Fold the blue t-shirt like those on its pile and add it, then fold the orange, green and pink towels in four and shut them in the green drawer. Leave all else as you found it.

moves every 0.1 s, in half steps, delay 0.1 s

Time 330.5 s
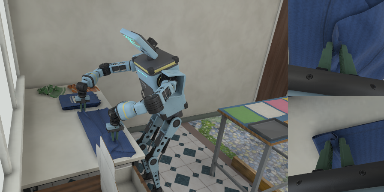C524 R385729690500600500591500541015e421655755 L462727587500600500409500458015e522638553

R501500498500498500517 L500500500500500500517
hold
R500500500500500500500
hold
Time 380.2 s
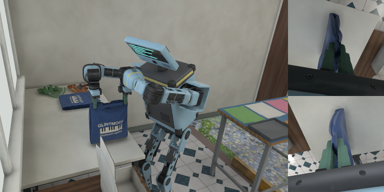C524 R432663580500600500458500591008e416626654 L477662600500600500542500409008e520615535

hold
hold
hold
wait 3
R493492496497506500500 L499492493497506497500
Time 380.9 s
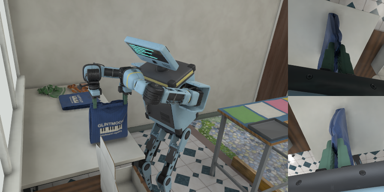C524 R432663580500600500458500591008e416626654 L477662600500600500542500409008e520615535

R484484493494512500500 L496484482494512497500
R475476492492516497500 L493476470493516499500
R470472490489520497500 L491472460490520499500
R470468490489524497500 L489470455489522497500
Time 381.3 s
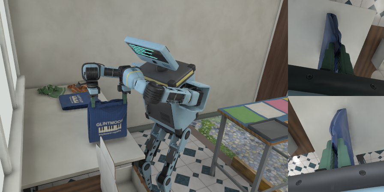C524 R429660578501600497465504593008e416625654 L477659597501600497535497407008e520613535

R472468489490524499500 L487470453486524497500
R475470489490524499500e500486508 L487472451486524497500e516470499
R477474492487524499500e500486511 L486474449489524497500e518460496
R480476494487524499500 L484476448489524497500e520460497
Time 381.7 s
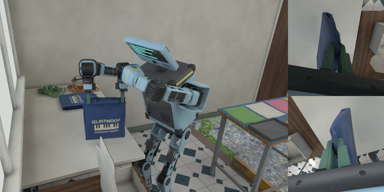C524 R423654576501599489481511598008e416623656 L474653587501599488519488402008e523609534

R484474493487524499500e500492508 L483476449489524497500e521458501
R490480496490524499500e499496510 L483480452487522499500e517470500
R494484497489524500500e499496513 L483484455489522500500e514482497
R497486497489524503500 L484488459487524501500e510494493
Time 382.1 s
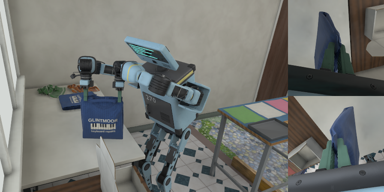C524 R420649575500598480499520598008e416621659 L470648576500598480501480402008e527601534

R497484497487524504500 L484486465487524504500e511494491
R499490499489522506500 L486490466489524506500
R496488499489522506500 L486488466489524506500
R497490497489524503500 L484490465487522504500
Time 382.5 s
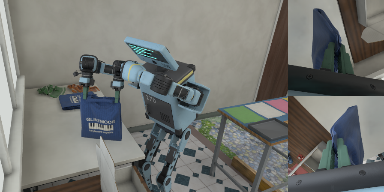C524 R419646574493596472515529595008e416621662 L467646568493596472485472405008e529600532

R497490497489524503500 L482490465487522504500
R496490499489524506500 L482490465489524506500
R497490500489522506500 L483490463489524506500
R497490500489522503500 L482490462487524504500
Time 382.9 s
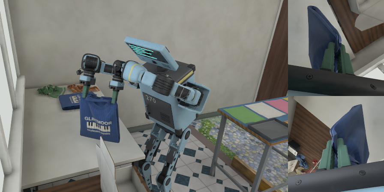C524 R419644574484593466530537588008e416620664 L463643560485593466470463412008e531599529

R496490499489524503500 L482490462487522504500
R496492499489524506500 L482492462489522506500
R497492500489524506500 L479492462489524506500e520498483
R497490500489522506500 L480492460489524506500e518498484
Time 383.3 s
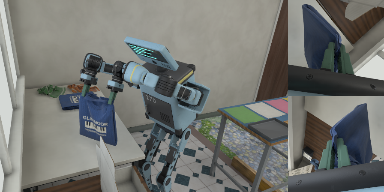C524 R418642573475589462543545578008e416620666 L459641552475589462458455422008e535600526

R497490500490522504500 L480490460489524506500e517498486
R497496500489524503500 L480494460487522504500e514508483
R496492499487524504500 L479490462489522506500e510516482
R496496501490518504500 L482496468490518504500
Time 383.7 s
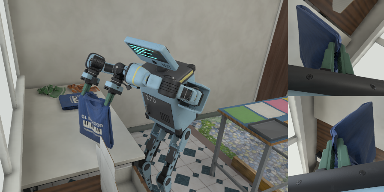C524 R417640573465585460553553566008e416619666 L455640543465585460447447434008e538600523

R497496500494512503500 L487498476493514504500
L493498487
R500498500500504500500
R501500501500502500500
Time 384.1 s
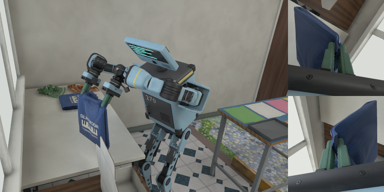C524 R417640573459582459558557558008e416619666 L452639538459582459442442442008e540602520

hold
hold
hold
B499498499
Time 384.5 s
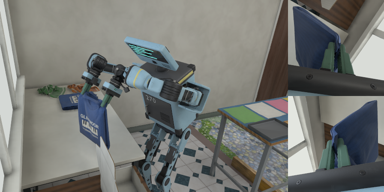C524 R417640573459582460559557557008e416619666 L452639538459582459442442442008e540602520

B498496498
B497493497
L500498503 B497490497
R499500501 L501498501499502499500 B496487496
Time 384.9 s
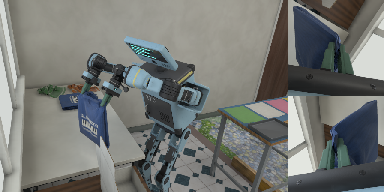C524 R416640576459582460559557557008e415619668 L451639540459582460442442443008e539602521

B494485494
L499500501 B493483493
B492481492
B491478492
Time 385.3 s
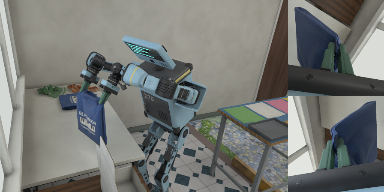C524 R412640584458582461560557556008e413619676 L446639548458582460440443444008e534602528

B491475491
B490473490
B489472489
B488470488
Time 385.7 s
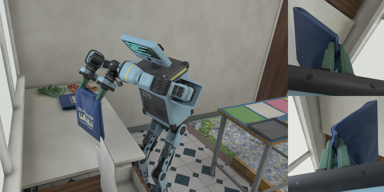C524 R406640598457582462561557554008e410619690 L440639561457582462439443446008e527602538

B487468488
B487467487
B487465487
B486464486
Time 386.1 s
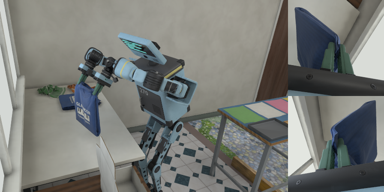C524 R400640617456582463563557552008e407619709 L432639578456582463437443448008e518602553

B485463486
B485462485
B484461485
B484460485
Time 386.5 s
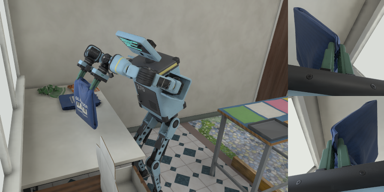C524 R392640639454582465565557549008e403619730 L423639599454582465435443451008e508602570

B484460485
B484460484
B484460484
B484460484
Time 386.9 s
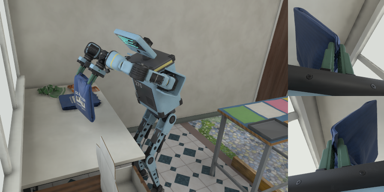C524 R386640663453582467568557546008e401619754 L414639622453582467432443454008e498602589

B485460485
B485461485
B485461485
B485462485
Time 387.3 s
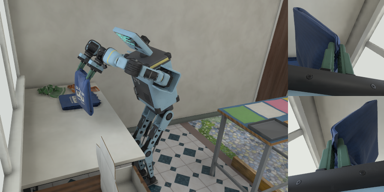C524 R380640688451582470570557543008e399619778 L406639646451582469430443457008e489602609

B485463486
B486465487
B487466487
B487467487
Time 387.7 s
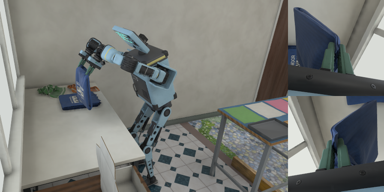C524 R376640711450582472571557540008e399619800 L400639668450582471429442460008e481602627

B487469488
B488471489
B490473490
B491475490
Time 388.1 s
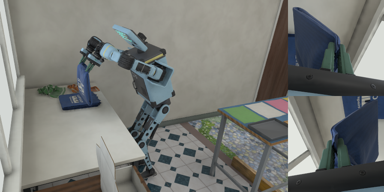C524 R373640731449582474573557537008e400619819 L396639687449582473427442463008e475602643

B491477491
B491479492
B493481493
B494484494
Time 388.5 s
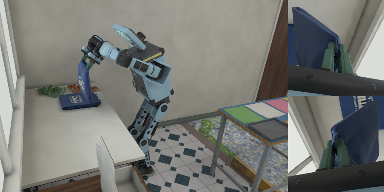C524 R371640746448582475574557535008e401619833 L393639701448582475426443465008e471602655

B495486495
B496489495
B497492496
B497494498
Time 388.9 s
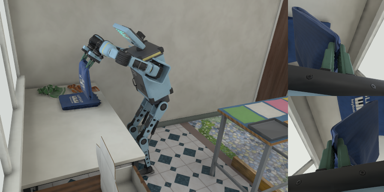C524 R371640754448582476574557534008e401619842 L392639709448582475426442466008e469602662

hold
L501500498
hold
hold
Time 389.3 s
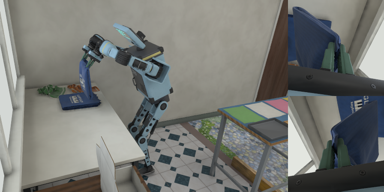C524 R371640757448582476574558534008e401619844 L392639712448582476425442466008e469602664

hold
hold
hold
hold
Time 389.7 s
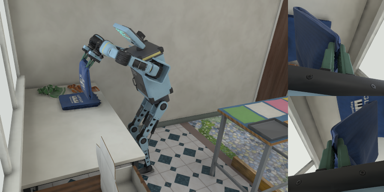C524 R371640757448582476574557534008e401619844 L392639711448582476425442466008e469602664

hold
hold
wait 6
R483500499499500502500 L483500499499500502500
R464500497498500504500 L464500497498500504500
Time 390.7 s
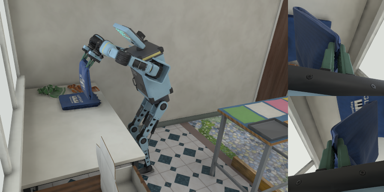C524 R371640757448582476574557534008e401619844 L392639711448582476425442466008e469602664

R441502495497500507500 L441504495497500507500
R424504493496500509500 L426504492496500509500
R417506492495500511500 L420506492495500511500
R419508493494500513500 L418508491495500511500
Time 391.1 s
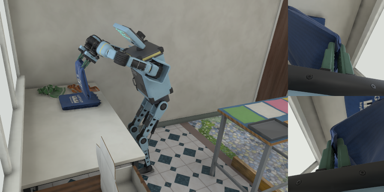C524 R359640755444579474572561533008e401621843 L380639710444579474428439467008e464605669

R420510492494500513500 L419512489494500513500e472520540
R419512489494500513500e495510487 L419512489494500513500e476518542
R420514487493502515500 L420516487492500516500e476522542
R420514487492502518500 L421516485491500520500
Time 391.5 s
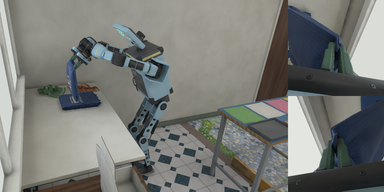C524 R342643753438573471566568531008e399624840 L363642708439573471434432469008e459609678

R423522486490500522500 L423524484490502522500
R424528487489500524500 L423530484489502524500
R428532484488500525500 L426534483489500524500
R434536485488500525500 L432536484489500524500
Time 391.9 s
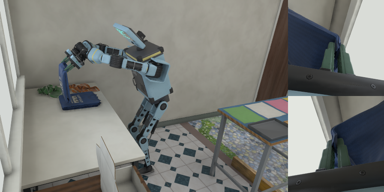C524 R325647750429562467556579526008e398629836 L346647705428561467444421474008e454617686

R449534487490500522500 L449534487491500520500
R465524490492500516500 L465526490492500516500
R483510494 L483512494
hold
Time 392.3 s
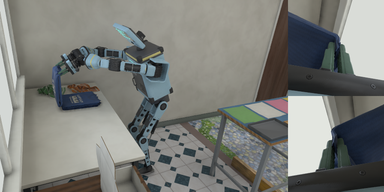C524 R314654747421548463544588520008e397636834 L335653702421549463456413479008e451626694

hold
L500500500
L498502499499500502500
R500500500
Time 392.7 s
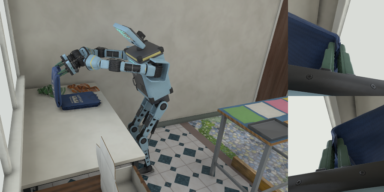C524 R313654747420547463543588520008e397637833 L334654702420547463457412480008e450627695

hold
hold
hold
hold
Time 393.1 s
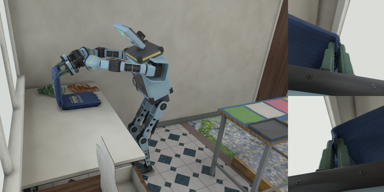C524 R313655747420547463543588520008e397637833 L334654702420547463458412480008e450627694

R500500500
hold
hold
hold
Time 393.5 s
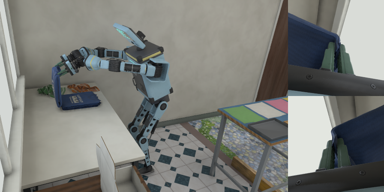C524 R313655747420547463543588520008e397637833 L334654702420547463458412480008e450627694

hold
hold
hold
hold
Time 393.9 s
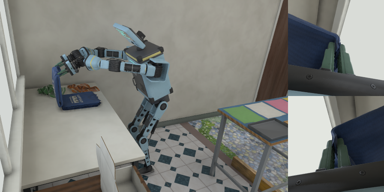C524 R313655747420547463543588520008e397637833 L334654702420547463458412480008e450627694

hold
hold
R504510502499500502500 L504510502
R509522504 L511520505
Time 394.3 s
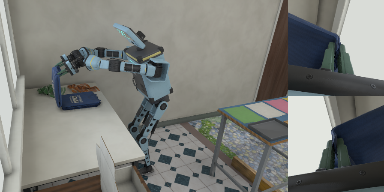C524 R313655747420547463543588520008e397637833 L334654702420547463458412480008e450627694

R520534509 L520532509e504498478
R531534514 L531534514
R539532520 L542530519
R545526521 L547526522
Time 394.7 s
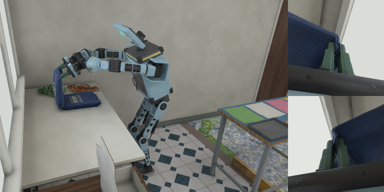C524 R317661749420547462543588520008e398640838 L338660704420547463458412480008e451627690

R547524522e510508540 L547522522
R545526521e511506538 L547524522
R545526521 L545526521
R544526520 L544524520e507492485
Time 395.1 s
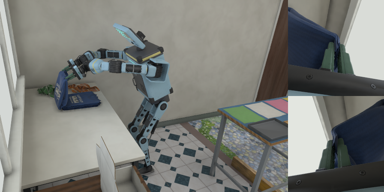C524 R327667753420547462543588520008e400642846 L348666708420547463457412480008e453626683

R544532520 L545530521
R544532520 L544530520
R544532520 L544532520
R542530519499502502500 L544530520
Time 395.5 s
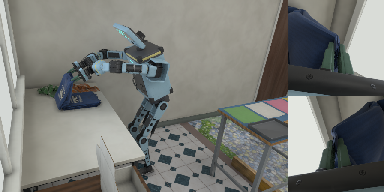C524 R337673758420547462543588520008e403645853 L358672713420547463458412480008e454626680

R544530520 L544530520
R542530519500500500500 L542530519e501504498
R534524516 L534524516
R524518511 L525516512
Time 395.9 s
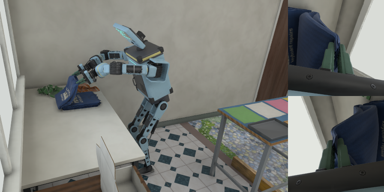C524 R346679762420546463542589519008e406649858 L367679717420547463457412480008e454628678

R513510506 L515510507
R504504502
L500500500
hold
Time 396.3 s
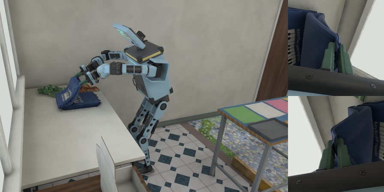C524 R349682764420547463542589519008e408650860 L370681719420547462457412480008e454628679

hold
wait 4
R509506504 L507506503
R518516508 L518516508
R529526513 L531526514
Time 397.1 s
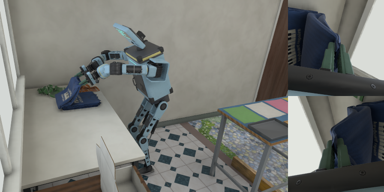C524 R351683764420547462543588519008e408650861 L371682719420547462457412480008e454628678

R536532517 L537532520
R540536519 L539536520
R540538519 L540536519e497516507
R538538518 L540536519e496514509
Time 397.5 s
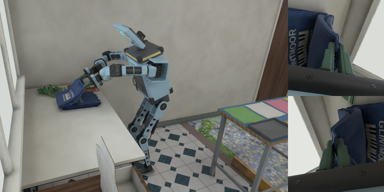C524 R358690768420547463543589519008e411653864 L379689723420547462457412480008e454632679

R538536518e511506514 L540538519e495520511
R537538520502500501500 L538540518e497524512
R536538517 L536540517
R535544514 L535542519
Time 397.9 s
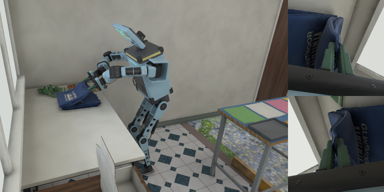C524 R366698772420547463542589520008e413655868 L387697726420547462458412481008e453636681

R533544515 L534544516
R532542517499500502500 L533542515499500502500
R533544515 L533542515
R531546514498500504500 L531544514498500504500e497532521
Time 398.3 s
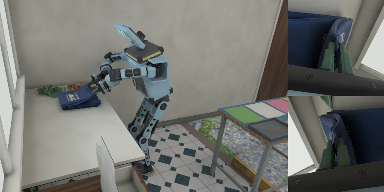C524 R374707775420546463542589519008e416659870 L395707730420546462458411481008e452643684

R527544513 L529544513e499530522
R520538509498500504500 L522538510499500502500e500528515
R513528506 L515528507499500502500e501520512
R509518504
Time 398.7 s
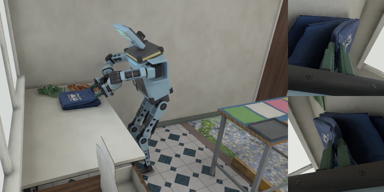C524 R379716777419544462540590518008e419663871 L400715733419544462460410482008e452650688

R502502501 L502502501
hold
hold
L500500500
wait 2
R502502501 L502502501
R505506503 L506506501
